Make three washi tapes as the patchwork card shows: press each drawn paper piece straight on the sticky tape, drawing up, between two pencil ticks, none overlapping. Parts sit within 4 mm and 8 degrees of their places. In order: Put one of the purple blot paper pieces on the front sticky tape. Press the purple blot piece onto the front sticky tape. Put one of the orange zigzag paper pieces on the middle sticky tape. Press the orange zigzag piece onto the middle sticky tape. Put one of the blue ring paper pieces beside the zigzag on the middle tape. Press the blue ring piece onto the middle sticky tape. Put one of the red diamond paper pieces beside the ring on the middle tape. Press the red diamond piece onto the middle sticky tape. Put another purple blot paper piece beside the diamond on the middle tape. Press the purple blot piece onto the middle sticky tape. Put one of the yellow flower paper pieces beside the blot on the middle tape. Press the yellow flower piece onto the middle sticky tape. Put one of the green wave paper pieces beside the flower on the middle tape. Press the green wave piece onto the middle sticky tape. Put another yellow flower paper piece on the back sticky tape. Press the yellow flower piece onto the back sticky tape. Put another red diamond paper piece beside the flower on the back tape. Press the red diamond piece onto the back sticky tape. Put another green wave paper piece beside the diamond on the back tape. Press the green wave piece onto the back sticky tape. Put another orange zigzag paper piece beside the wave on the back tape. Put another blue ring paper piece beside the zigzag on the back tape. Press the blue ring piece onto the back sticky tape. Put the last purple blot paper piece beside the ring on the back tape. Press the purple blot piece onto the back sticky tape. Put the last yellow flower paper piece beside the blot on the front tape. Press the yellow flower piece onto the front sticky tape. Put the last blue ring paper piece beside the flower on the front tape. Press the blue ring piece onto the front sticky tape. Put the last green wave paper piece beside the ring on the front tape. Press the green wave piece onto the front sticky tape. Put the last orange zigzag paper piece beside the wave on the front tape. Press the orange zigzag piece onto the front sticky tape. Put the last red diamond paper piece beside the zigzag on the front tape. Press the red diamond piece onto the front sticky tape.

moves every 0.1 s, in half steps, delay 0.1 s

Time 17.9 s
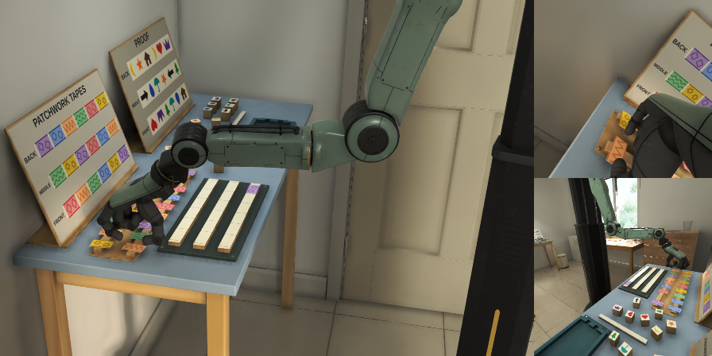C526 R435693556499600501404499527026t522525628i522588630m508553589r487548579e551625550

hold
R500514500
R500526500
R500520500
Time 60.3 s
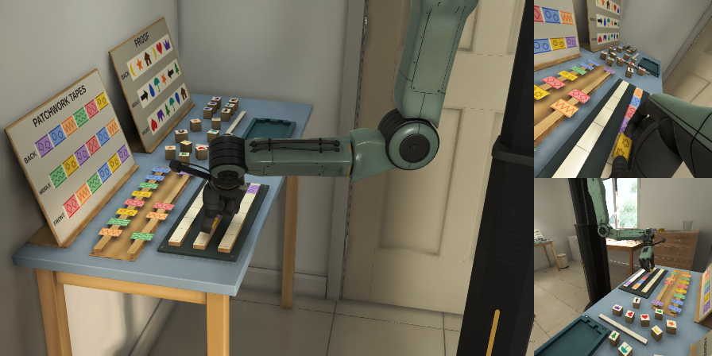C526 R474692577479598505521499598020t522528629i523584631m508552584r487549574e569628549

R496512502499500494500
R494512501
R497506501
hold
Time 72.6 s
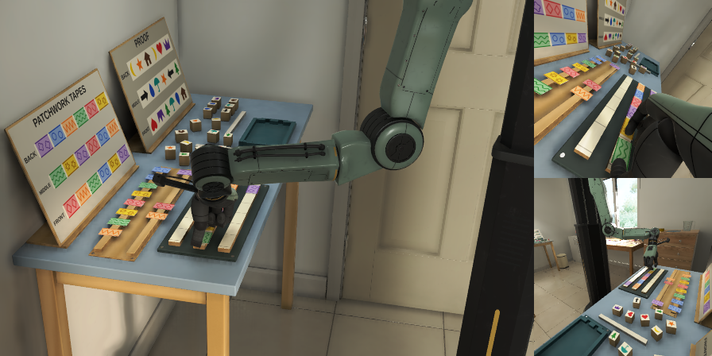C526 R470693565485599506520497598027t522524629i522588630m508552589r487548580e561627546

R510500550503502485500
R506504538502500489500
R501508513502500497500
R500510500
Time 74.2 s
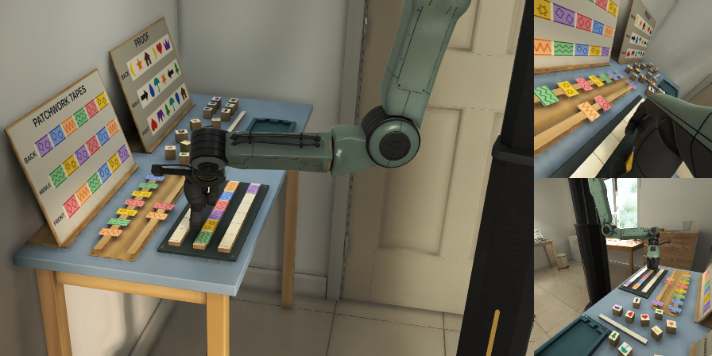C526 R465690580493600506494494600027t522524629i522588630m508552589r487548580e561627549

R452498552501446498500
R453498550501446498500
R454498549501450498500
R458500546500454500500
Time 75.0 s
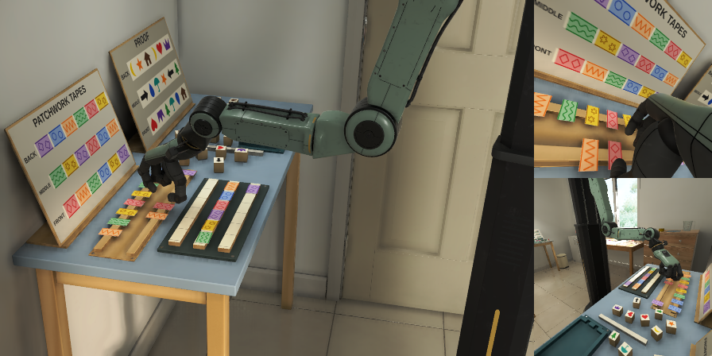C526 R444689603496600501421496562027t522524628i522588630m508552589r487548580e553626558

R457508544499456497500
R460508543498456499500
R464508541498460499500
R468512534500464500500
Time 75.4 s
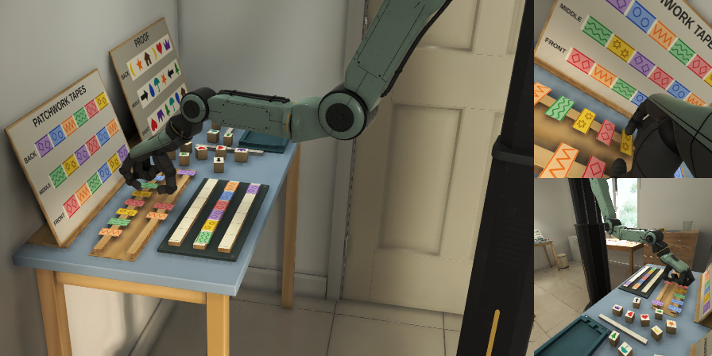C526 R434691612498600501405498532027t522524628i522588630m508552589r487548580e541620568

R477512524500474500500
R491506511
hold
R501498498
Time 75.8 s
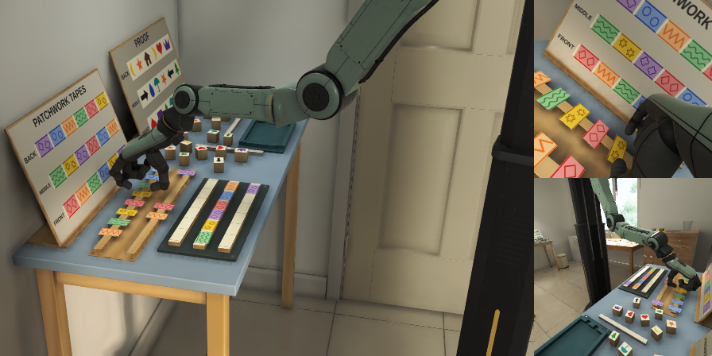C526 R429693618499600500401499514027t522524628i522588630m508552589r487548580e532615576

hold
hold
hold
R499502497
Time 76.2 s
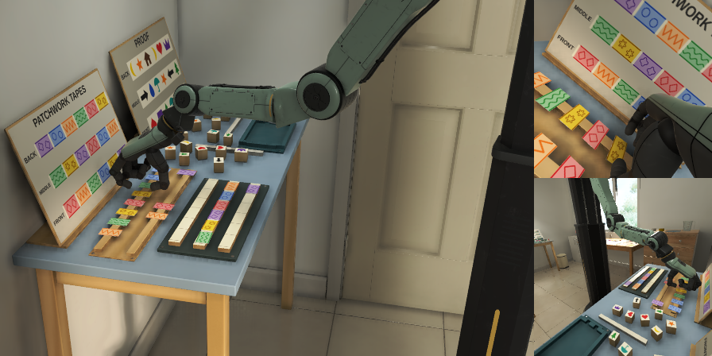C526 R430693618499600500401499514027t522524628i522588630m508552589r487548580e533615576

hold
hold
hold
R501512503
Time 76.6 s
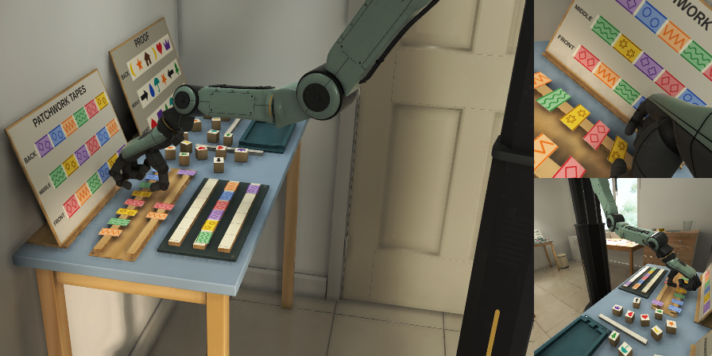C526 R429693617499600500401499514027t522524628i522588630m508552589r487548580e533615576

R501522503
R501518503
R500508500
hold
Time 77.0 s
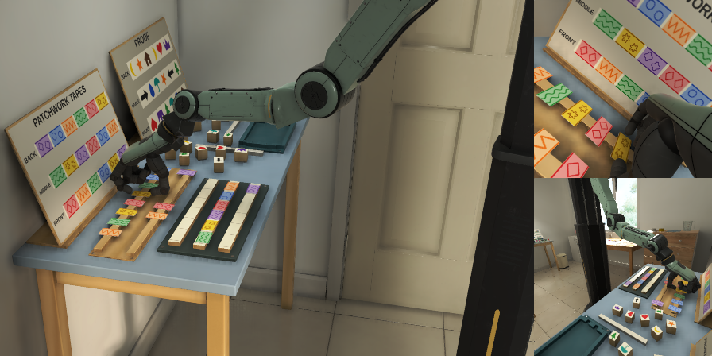C526 R430696618499600500401499514027t522524628i522588630m508552589r487548580e532614576

hold
hold
Rt500503500i500496500
Rt500505500i500495500
Ri500495500
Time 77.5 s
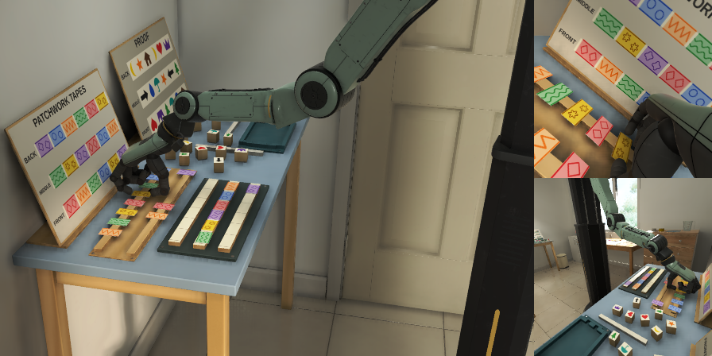C526 R430697618499600500401499514026t522525628i522587631m508552589r487548580e532614576

Rt500504500i500495500
R500500500t500499500i500499500
Ri500499499m500500498r500500497
Rm500500496
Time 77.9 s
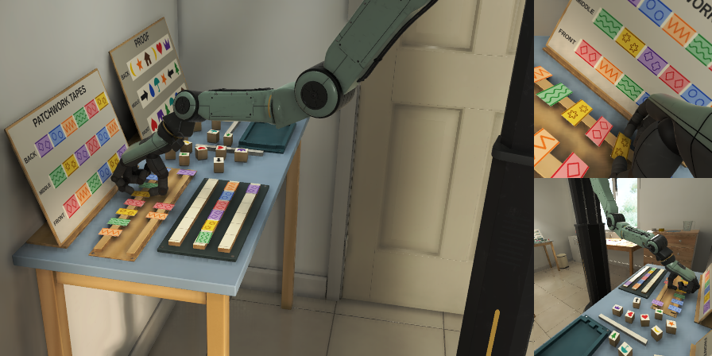C526 R430696618499600500401499514021t522528629i523583631m508552589r487548580e532614576

R500498500t501501499r500500496
R500496500m500500497r500501497
R500494500t500502500i500499500m500500498
R506488502500506500500i500498500
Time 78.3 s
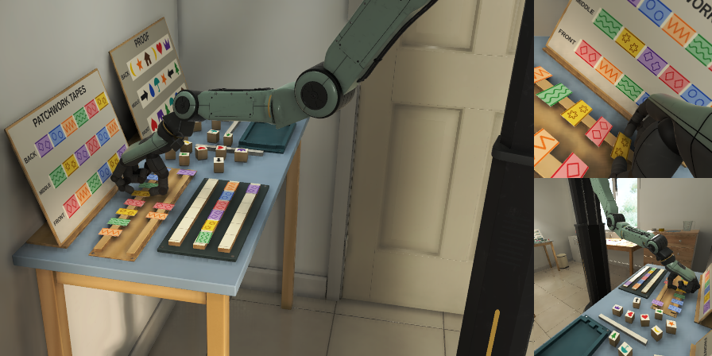C526 R429696618499600500401499514021t522527628i523583630m508552585r487549575e532614576

R518476505499520502500
R533474507497534505500
R544478510496548507500
R552484512496556507500
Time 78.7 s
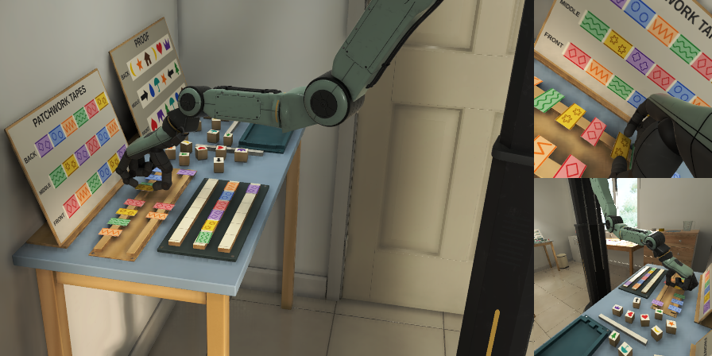C526 R433692619497600499404497528021t522528629i523583631m508552584r487550575e538618573

R551490514496556507500
R551496514496556507500
R549496513496556507500
R549496513495556504500
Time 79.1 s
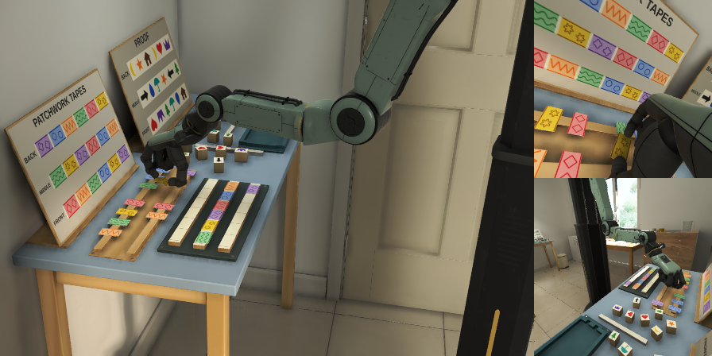C526 R443689621491600498421495561021t522528629i523583631m508552584r487550575e550624565

R552500512495558504500
R553502513496560507500
R552504512496558507500
R554504512496562507500
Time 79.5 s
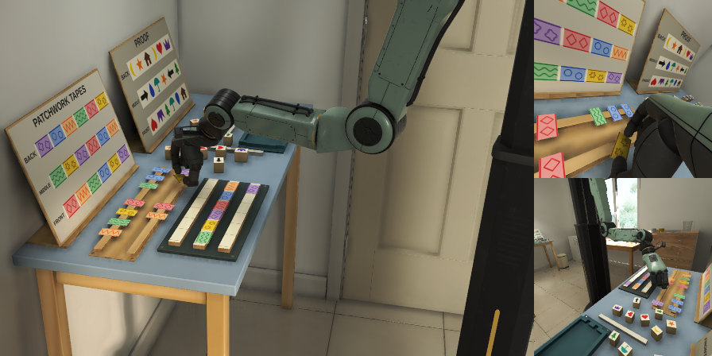C526 R455689624485599499459495591021t522528629i523583631m508552584r487550575e557626560

R561508513494568506500
R558512514494564506500
R543514511495550504500
R527514506497532501500
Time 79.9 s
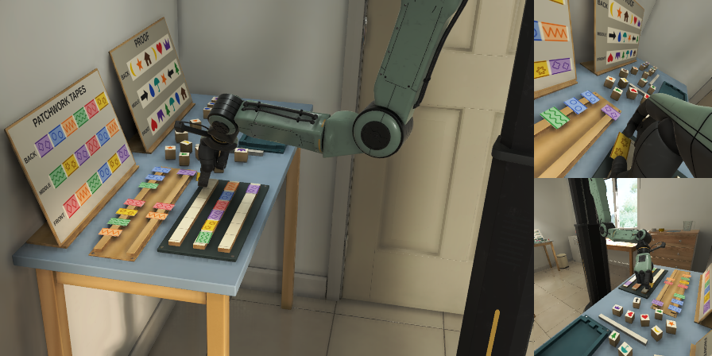C526 R467690628479598503506498600021t522528629i523583631m508552584r487550575e559627558

R512508503500516500500
hold
hold
R500506500500500500500
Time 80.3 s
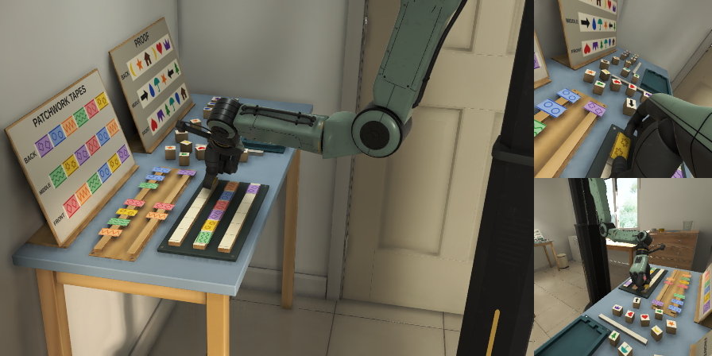C526 R471692629478597505521499598021t522528629i523583631m508552584r487550575e558627558

R501514498501502503500
R501514498
R498508499
hold
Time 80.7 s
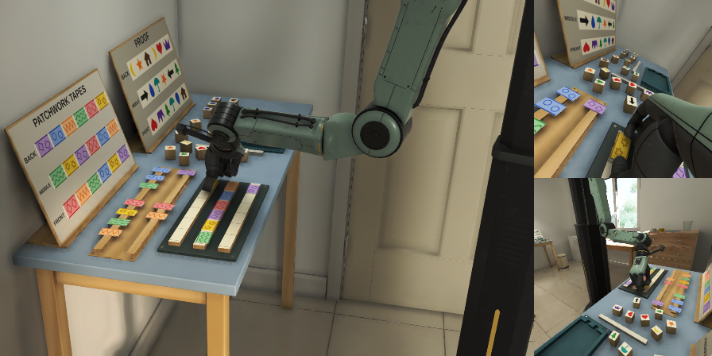C526 R471694628477597506522499598021t522528629i523583631m508552584r487550575e558627558

R500502500
hold
hold
hold
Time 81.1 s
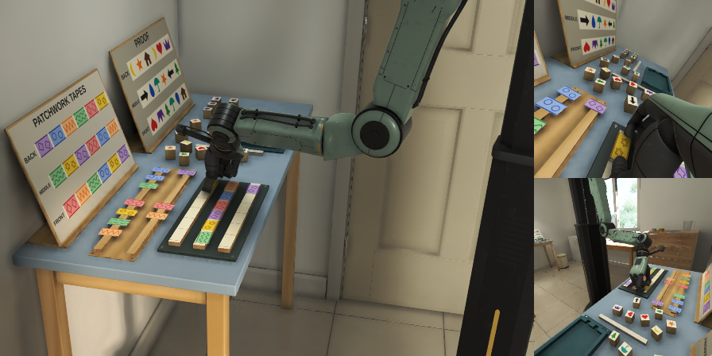C526 R471694628477597506522499598021t522528629i523583631m508552584r487550575e558627558

Ri500499500
Rt500499500i500501500
hold
Rt500498500i500501500
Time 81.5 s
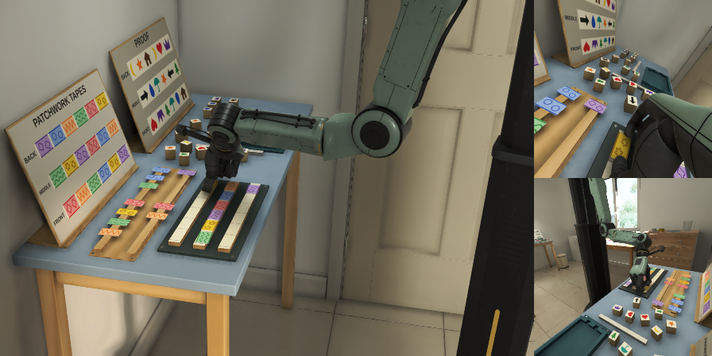C526 R471694628477597506522499598021t522528629i523583631m508552584r487550575e558627558

Rt500498500i500502500
Rt499496500i499504500
Rt499496500
Rt499496500
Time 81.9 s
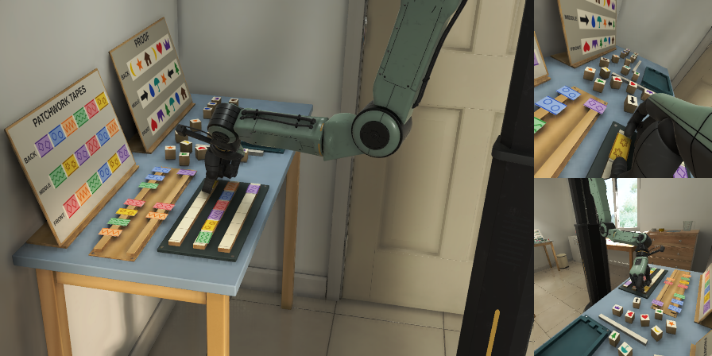C526 R471694628477597506522499598024t522526628i522586630m508552584r487550575e558627558

Rt500497501
R500498500i500501500
R498492499499502490500t500499501
R497488501501502484500
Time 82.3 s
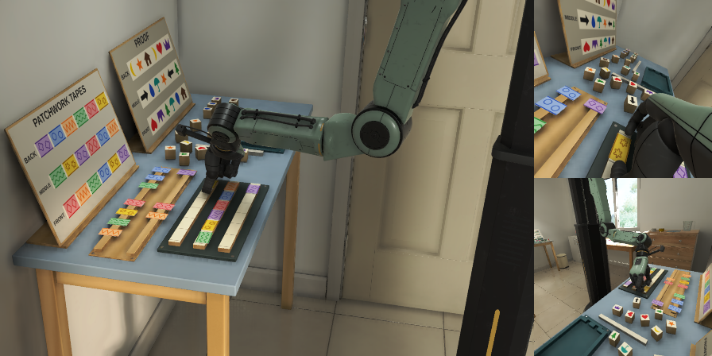C526 R471694628477597506522499598029t521522629i522588630m508552584r487550575e558627558

R496490502500500488500t500502500m500500501r500500501
Rm500500503r500499503
R500498500t501502499m500500504r500499504
Rm500500504
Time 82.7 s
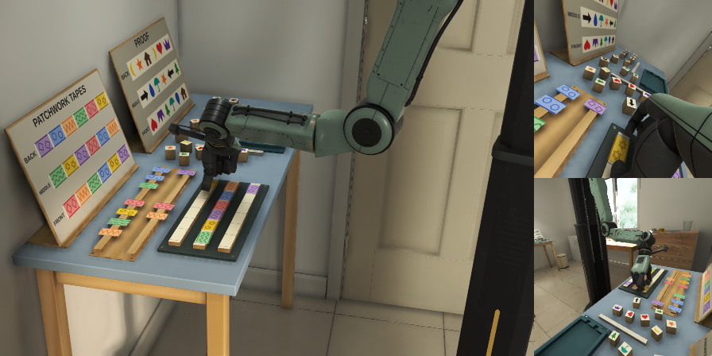C526 R471693629485599506523497597029t521523629i522588630m508552584r487549575e555626559

Rr500500502
hold
R502502516501500496500m500500501r500500501
R504502545503502488500
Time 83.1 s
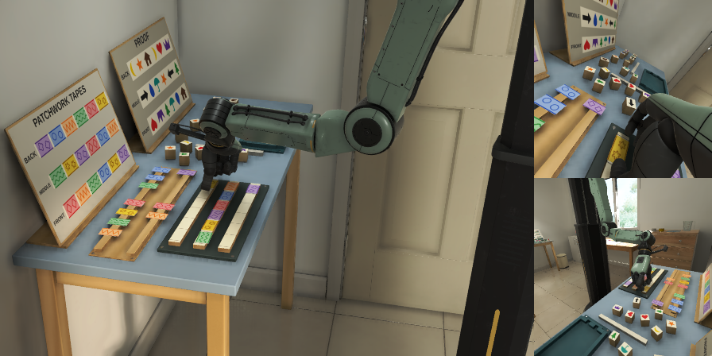C526 R471692629485599506523498597027t522524628i522588630m508552589r487549579e555626559

R503502550504502486500
R501504527
R501508506
R501510498
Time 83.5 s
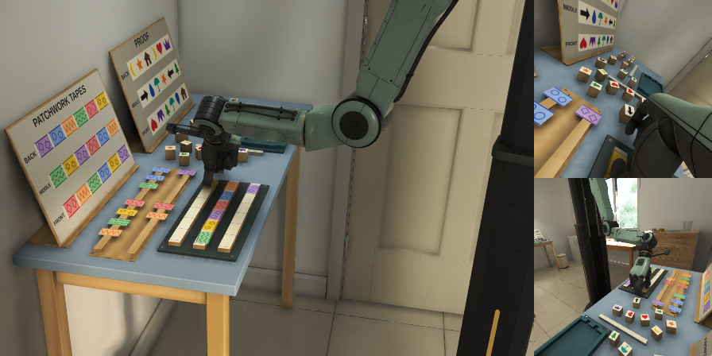C526 R472693637493599508523494597027t522524628i522588630m508552590r487549580e549624563

R499508497
R501508498t500500501
hold
hold
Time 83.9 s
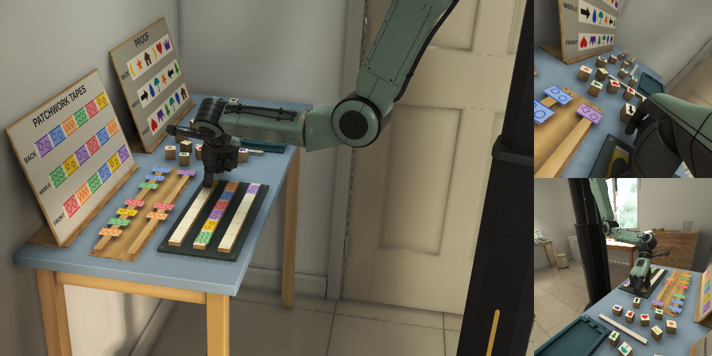C526 R472694636492599508523494597026t522525628i522588630m508552590r487549580e549624563

R495490490501486498500
R484476477499472497500t500499502
R469470463501452496500t500500501
R459478449501434496500t500500499
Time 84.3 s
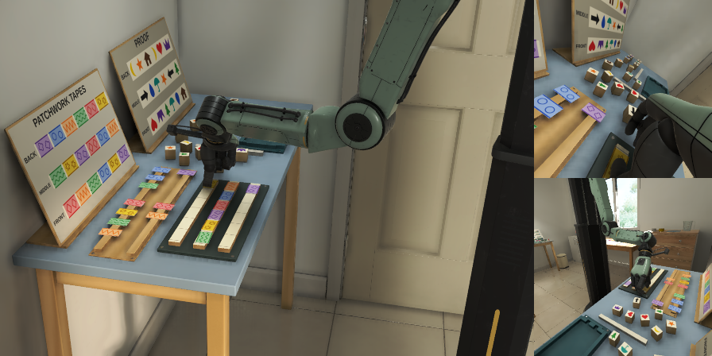C526 R470692634493599507513494599027t522525629i522588630m508552590r487549580e551625562

R455488444501428496500t500500499
R456494447501430496500
R456498450499432497500
R458502451499434497500
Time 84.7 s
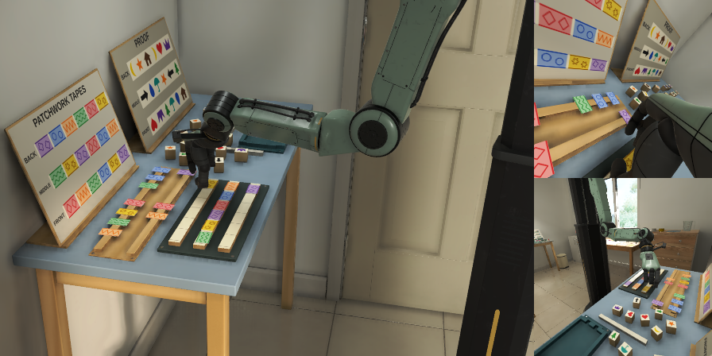C526 R461689623495600504462494592026t522525628i522588630m508552590r487549580e558627558

R461504453499436497500
R461506453498436496500
R461508453498438496500
R459512454498438499500
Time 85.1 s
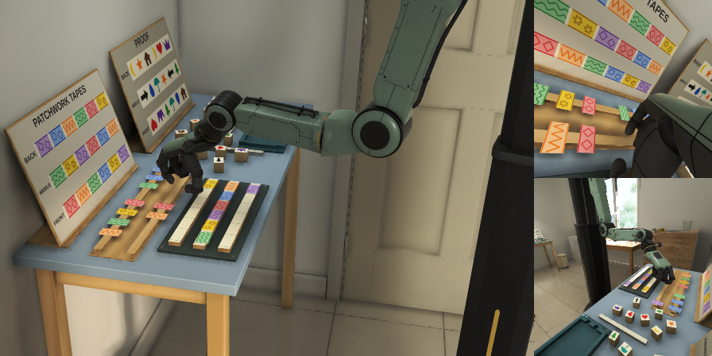C526 R453689612497600502423497564027t522525628i522588630m508552590r487549580e558627558

R466514461498446499500
R475516472498460499500
R485510483498478499500
R495504492497492501500
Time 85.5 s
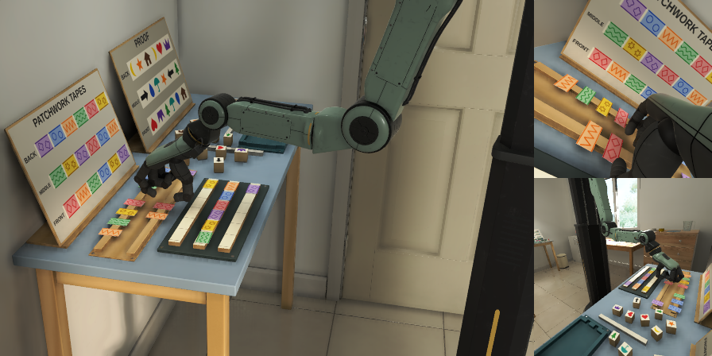C526 R446692604499600502405498532027t522525628i522588630m508552590r487549580e553625561

hold
hold
R500514500
R500524500500502500500
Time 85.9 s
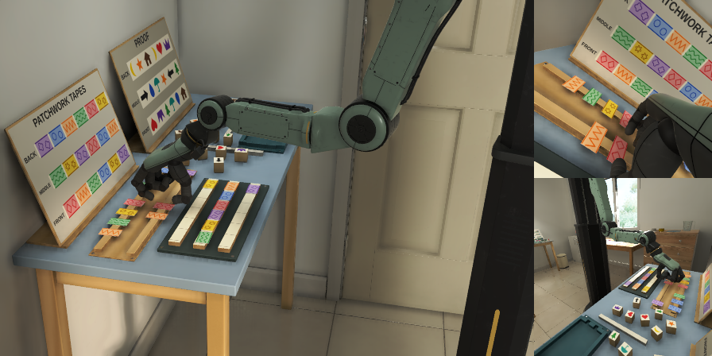C526 R445693602499600500403499526027t522525628i522588630m508552590r487549580e553625561

R497520501
hold
R500502500
hold
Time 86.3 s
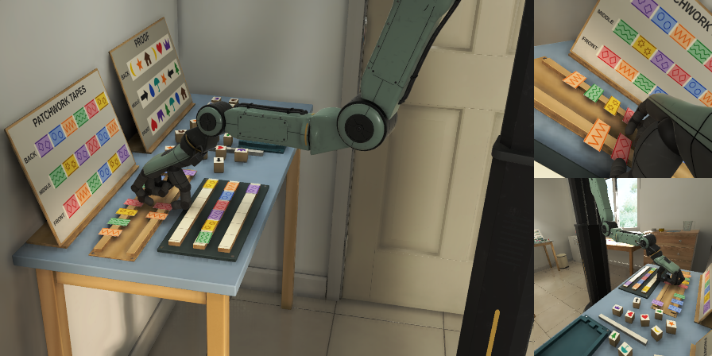C526 R444697603499600500404499526027t522525628i522588630m508552590r487549580e552625562

R500500500
hold
Rt500502500i500498500
Rt500505500i500495500
hold
Rt500504500i501495500
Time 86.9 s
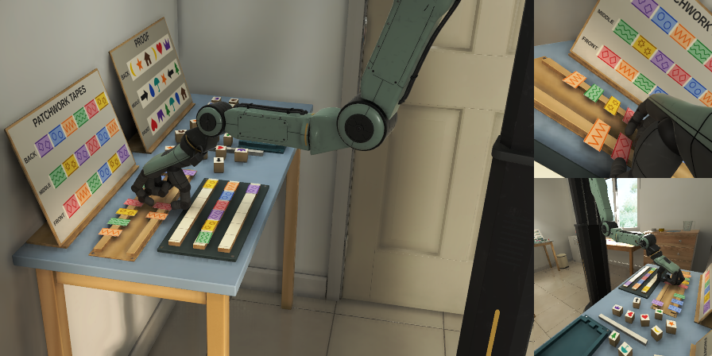C526 R444697603499600500404499526024t522526629i522586630m508552590r487549580e552625562

Rt500498500i500499500
Rt500499499i500499499m500500498r500500498
Rm500500496r500500497
R500500500t500501500i500498500r500500496
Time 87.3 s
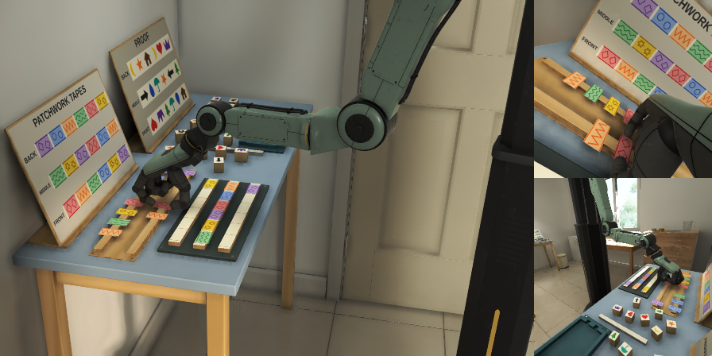C526 R444697603499600500404499526021t522528629i523584631m508552590r487549579e552625562

R500498500m500500497
R500494500m500500498r500501498
R502492501500502500500m500500498
R507482504499512502500t500501499
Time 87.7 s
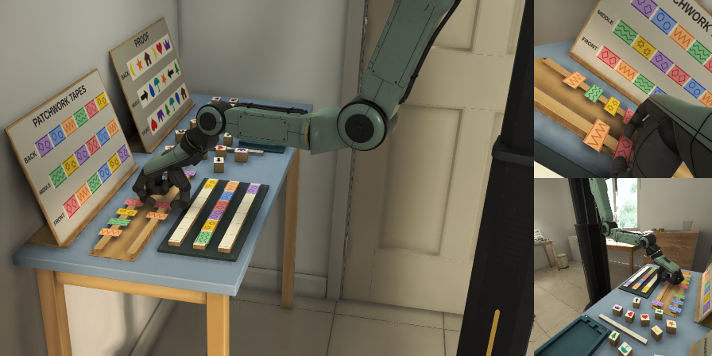C526 R444696603499600500404499526021t522528629i523583631m508552585r487549575e552625562

R514474507498526503500
R523474513497540505500
R531482515496550507500
R531486518496554507500
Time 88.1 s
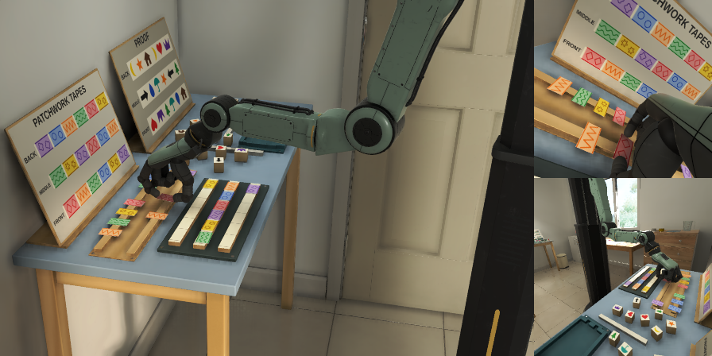C526 R447691604496600499410497544021t522528628i523583631m508552584r487550575e556626559

R531492518496556507500
R531496518496556507500
R532498516496556507500
R533498519496558507500
